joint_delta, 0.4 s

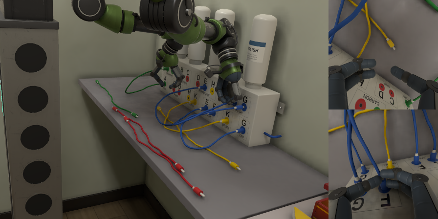R joints -30 11 73 -36 -104 -54, 485 -64 114, 12 -1 -99, 11 99 1, 1, tips 0 -11 128, 12 3 130, -12 11 131. L joints -10 -4 89 -29 -107 -47, 409 218 94, 11 -1 -99, -57 82 -8, 26, tips 0 22 129, 12 -21 130, -12 -21 131. Torso joints 821. Base. Camera -192 -847 436, 46 82 -34, 88 -46 9

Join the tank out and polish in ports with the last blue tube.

R495492512502491509499t500512493i500491495m500489493 L500499502500500500501t500501500i500500500m500500500 B501500500
